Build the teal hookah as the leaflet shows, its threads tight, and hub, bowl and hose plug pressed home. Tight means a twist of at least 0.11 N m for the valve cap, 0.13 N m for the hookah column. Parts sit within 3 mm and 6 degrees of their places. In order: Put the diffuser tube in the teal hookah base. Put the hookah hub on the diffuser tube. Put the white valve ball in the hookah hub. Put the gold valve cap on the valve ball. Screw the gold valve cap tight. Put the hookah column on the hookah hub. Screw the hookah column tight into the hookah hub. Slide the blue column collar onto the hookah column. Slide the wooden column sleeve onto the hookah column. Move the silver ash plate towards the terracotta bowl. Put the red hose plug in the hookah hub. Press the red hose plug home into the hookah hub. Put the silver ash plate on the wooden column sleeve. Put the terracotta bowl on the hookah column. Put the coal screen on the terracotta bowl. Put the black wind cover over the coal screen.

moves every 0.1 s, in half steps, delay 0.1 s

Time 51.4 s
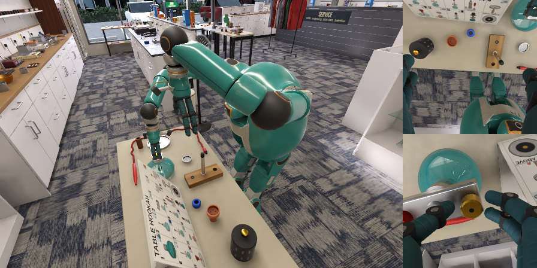C536 R438659431500600500540500408036t500473646i512526646m488526646e456581501 L480585388501600501459500591126t500575645i512426647m488426647e537560353

R500502500502386500500e500506500
R500502500502384500500t500504500i500496500m500496500
R500500498500384500500t500505500i500495500
R502502498500386500500t500505500m500496500e500506500
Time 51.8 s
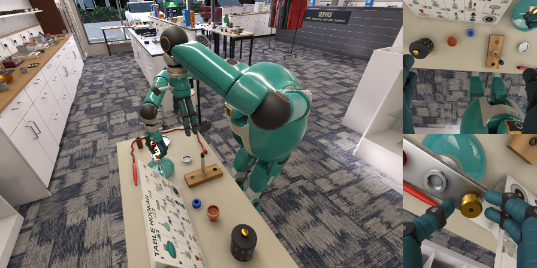C536 R438659431500600500595500469033t500474646i512524646m488524646e455583502 L480585388501600501459500591126t500575645i512426647m488426647e537560353

R500500498502386500500t500505500i500495500m500496500
R500498496502394502500t500505500i500495500m500496500
R502502498500434500500t500505500i500495500m500496500
R500500500500476500500t500500499i500495500m500496500
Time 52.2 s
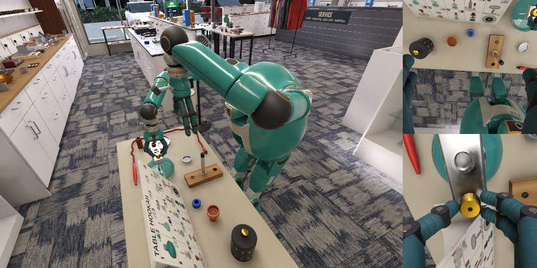C536 R438659431499600500590500545023t500479646i512519647m488520646e456585502 L480585388501600501459500591126t500575645i512426647m488426647e537560353

R500500500500496500500t500499499i500498500m500496500
R502500500500506500500i500501500m500496501
R500500500500546500500t500505499i500497499m500499500e500492500
R498500502498590500500t500513496i500491497m500494497
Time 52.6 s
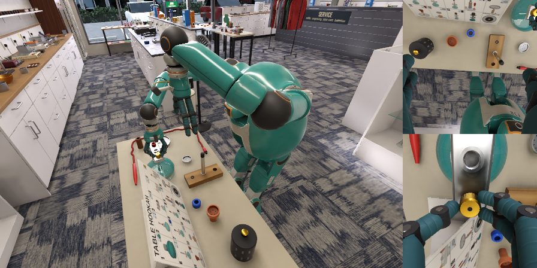C536 R438659431500600500590500544022t500478645i512517647m488516647e456584502 L480585388501600501459500591126t500575645i512426647m488426647e537560353

R498500502498612500500t500517494i500487495m500491495
R500500502498616500500i500488496m500490496e502490498
R502500502500616500500t500516494i500487495m500488496
R502500502500616498500t500517493i500486495m500488496
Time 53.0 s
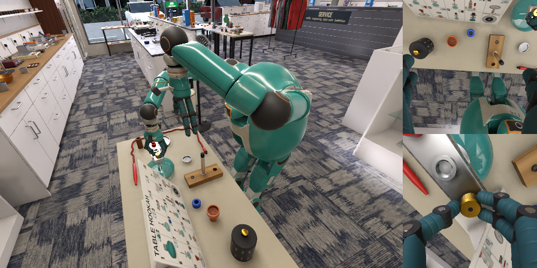C536 R438659431499600500594501465018t500481645i512516646m488516646e456582501 L480585388500600501459500591126t500575645i512426647m488426647e537560353

R502500504498618498500t500519492i500484494m500486495e500490500
R502500504498616500500t500520491m500486494
R504500502498616500500
R504500502498618500500t500519492i500483493m500485494e500490498
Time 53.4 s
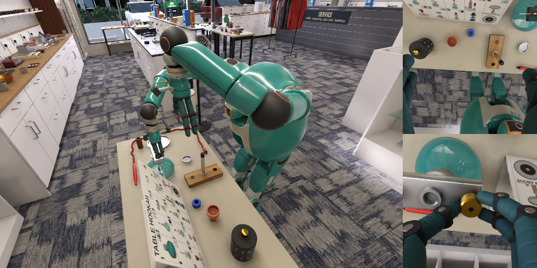C536 R438659431499600500535500406017t500482645i512516646m488516646e456581501 L480585388501600501459500591126t500575645i512426647m488426647e537560353

R504500502500616498500
R504500502500616498500e502486496
R504500500498616500500
R504500500498616500500
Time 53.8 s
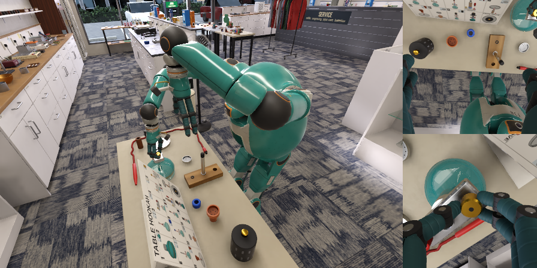C536 R438659431500600500452500412017t500482645i512516646m488516646e456578501 L480585388501600501459500591126t500575645i512426647m488426647e537560353

R504500500498616498500e503486494
R502500500498616498500
R502500500500618500500
R502500500500618500500e505486492
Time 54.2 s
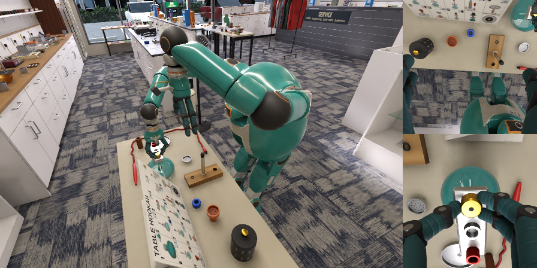C536 R438659431500600500402500479017t500482645i512517646m488516646e457576499 L480585388501600501459500591126t500575645i512426647m488426647e537560353

R502500498498616500500
R502500498498616500500
R502498500498616498500e505486490
R500498500498616498500
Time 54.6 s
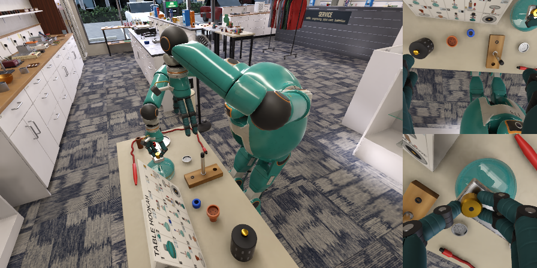C536 R438659431499600500420500560017t500482645i512517646m488516646e458573498 L480585388501600501459500591126t500575645i512426647m488426647e537560353

R500500498500618500500e509482489
R500500500500610500500t500516493i500485494m500487495
R500498500500570500500t500513495i500487495m500489496
Rt500512495m500490496
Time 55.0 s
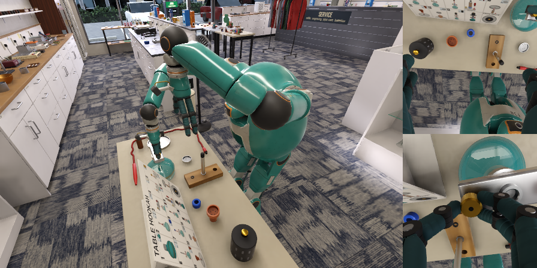C536 R438659431500600500488500599017t500482645i512516646m488516646e459571496 L480585388501600501459500591126t500575645i512426647m488426647e537560353

hold
Rt500513495
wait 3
R502498500
hold
hold
R502496498500502500500t500507498i500494498m500495498
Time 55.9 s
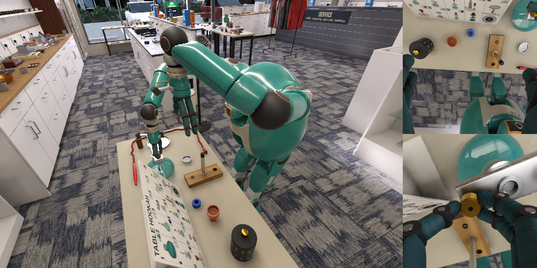C536 R438659431500600500492500600018t500481645i512516646m488516646e459571496 L480585388501600501459500591126t500575645i512426647m488426647e537560353

Rt500499500i500499500m500499500
Rt500498500i500501500m500501500
R502498500500492500500t500497500i500503500m500502500
R502500500500450500500t500497500i500503500m500504500e498502504
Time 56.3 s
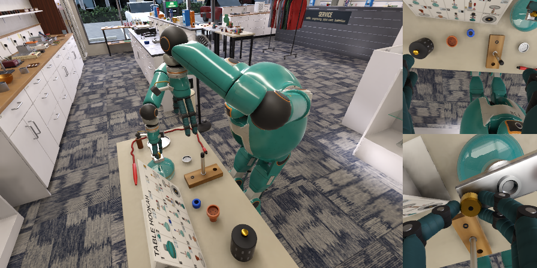C536 R438659431500600500492500600022t500479645i512518647m488517646e459570496 L480585388501600501459500591126t500575645i512426647m488426647e537560353

R502502500500408500500t500494500i500507499m500508500
R500502500500388500500i500507499
R500500502502384500500i500506499e495512510
R500500504502384502500i500502500
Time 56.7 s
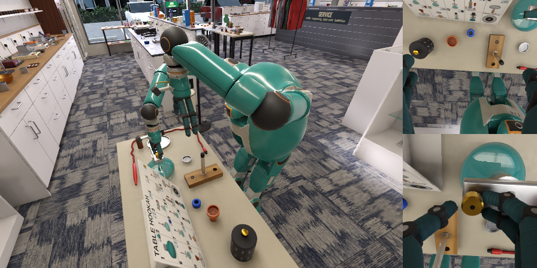C536 R439659431500600500432500574034t500474645i512525646m488524646e458573498 L480585388501600501459500591126t500575645i512426647m488426647e537560353

R500498502500384502500
R500500502500384500500e497512508
R500502502502382500500
R500500500502382500500
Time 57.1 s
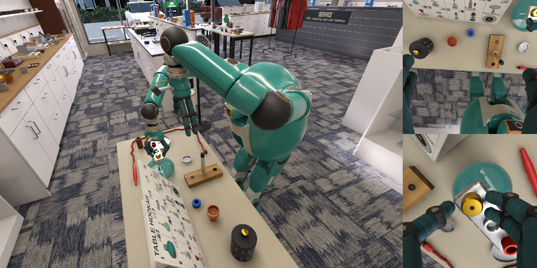C536 R439659431500600500400500497036t500473645i512526646m488526646e457575500 L480585388500600501459500591126t500575645i512426647m488426647e537560353

R500504504502382500500e495514506
R498500502502384500500
R498498500502384502500
R498500500502384500500e498510504
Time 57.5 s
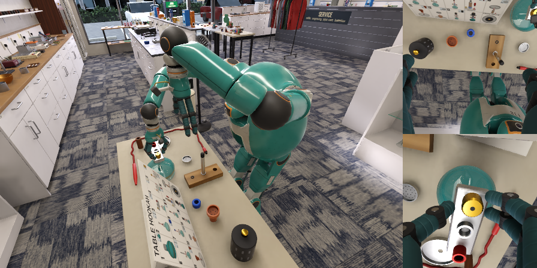C536 R439659431500600500437500422036t500473645i512526646m488526646e456579501 L480585388501600501459500591126t500575645i512426647m488426647e537560353

R498500500500382500500
R498500500500382500500
R498500500502384500500e500506502
R498500500502384500500
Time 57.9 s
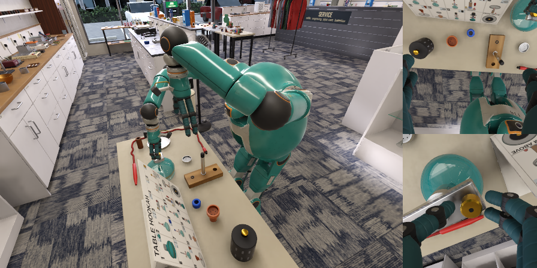C536 R438659431500600500518500402036t500473645i512526646m488526646e456581501 L480585388501600501459500591126t500575645i512426647m488426647e537560353

R498500498502384500500
R498500500500382500500e500506502
R500500500500382500500t500504500i500496500m500496500
R500498498502382502500m500495500
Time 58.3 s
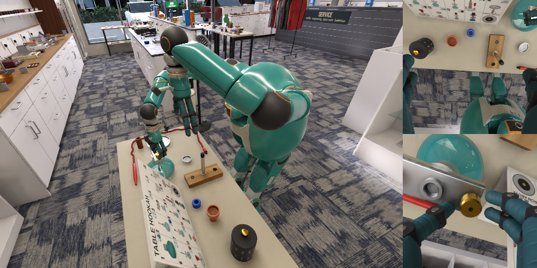C536 R438659431500600500586500449036t500473645i512526646m488526646e456582502 L480585388501600501459500591126t500575645i512426647m488426647e537560353

R500502498502384502500t500504500i500495500e500508498
R500500498500384500500t500504500i500496500m500495500
R500500498500390500500t500504500i500496500m500495500
R502502500502432500500t500504500i500496500m500495500
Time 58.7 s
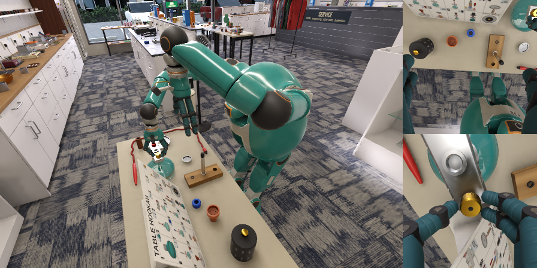C536 R438659431500600500595500532025t500478645i512521646m488520646e455585502 L480585388501600501459500591126t500575645i512426647m488426647e537560353

Rt500504500i500496500m500495500
R500498498500496500500t500499500i500496500m500501500
R500500498500506500500i500496500m500501500
R500500500498546500500t500504499i500498500m500496499e500490500
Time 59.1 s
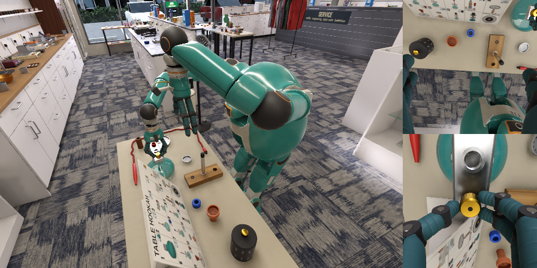C536 R438659431500600500586500550022t500479646i512518647m488518647e456585502 L480585388501600501459500591126t500575645i512426647m488426647e537560353

R500500502498590500500t500513496i500493497m500490497
R500500502498612500500t500514496i500492497m500489497
R500500502500616500500t500515495i500490496m500489496e500492498
R500500502500618500500t500515494i500490496m500488496
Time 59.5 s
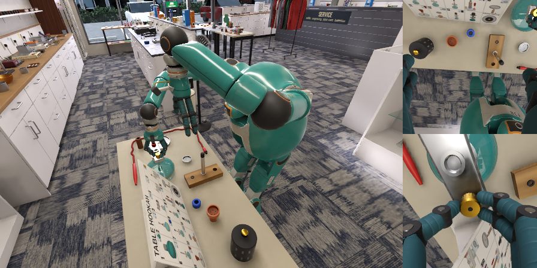C536 R438659431500600500599500488018t500481645i512516646m488516647e456583502 L480585388501600501459500591126t500575645i512426647m488426647e537560353

R500500502498618500500t500517493i500488495m500486495e500490498
R502500502498616500500t500519492i500486495m500485494
R502500502498616498500t500520491i500485494m500483493e500490498
R502500502498618498500
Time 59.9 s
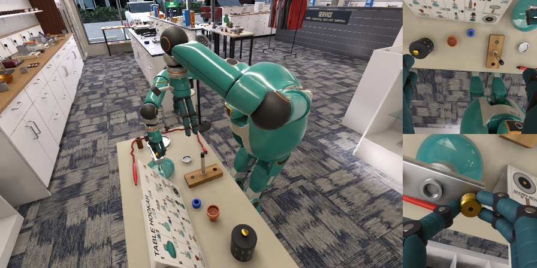C536 R438659431499600500555500417017t500482645i512516646m488516647e456581502 L480585388501600501459500591126t500575645i512426647m488426647e537560353

R502500502500618500500
R502500502500616500500e502488496
R502500502498616500500
R502500500498618500500e502486496
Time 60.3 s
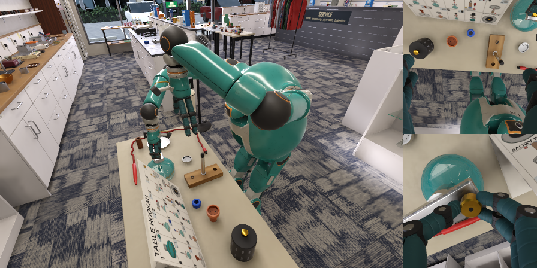C536 R438659431500600500473500404017t500482645i512516646m488516647e456579501 L480585388501600501459500591126t500575645i512426647m488426647e537560353

R502500500498618498500
R502498500500616498500
R502498500500616500500e505486494
R502500500500618500500
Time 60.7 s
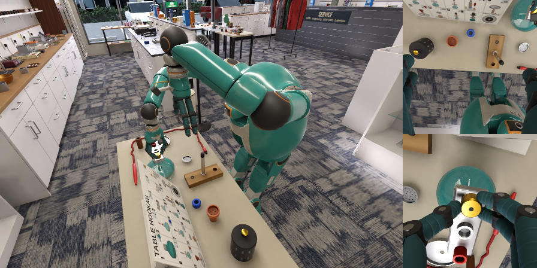C536 R439659431500600500410500457017t500482645i512516646m488516647e457577500 L480585388501600501459500591126t500575645i512426647m488426647e537560353

R502500500498618500500e505482494
R502498500498616500500
R502498500498616500500
R502498498498618500500e507484491
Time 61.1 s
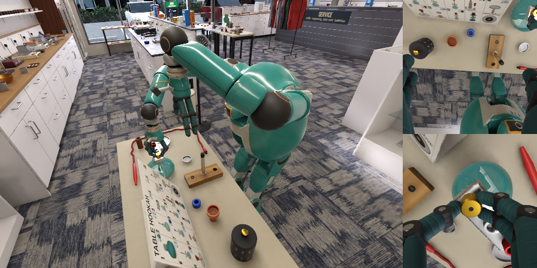C536 R439659431500600500409500541017t500482645i512516646m488516647e457574499 L480585388501600501459500591126t500575645i512426647m488426647e537560353

R500498498498618500500
R500498498498616498500
R500498500498608498500t500517493i500487495m500485494e505484488
R500498500500568500500t500514494i500489496m500487495
